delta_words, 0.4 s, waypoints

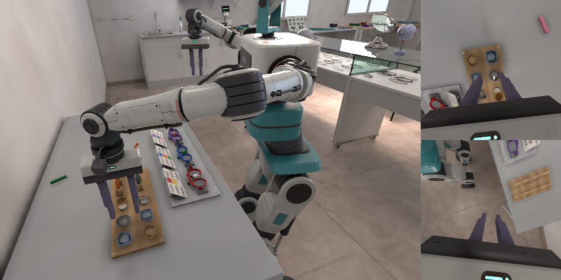R -76 314 1282, 0 100 0, -99 0 17, 28. L -239 472 490, 0 100 0, -95 0 -30, 50. Base. Camera 534, -2 48 88, 100 3 0

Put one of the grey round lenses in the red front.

R right 0 tipaway 0 L left 10 down 2 near 3 ccw 1 B500500500
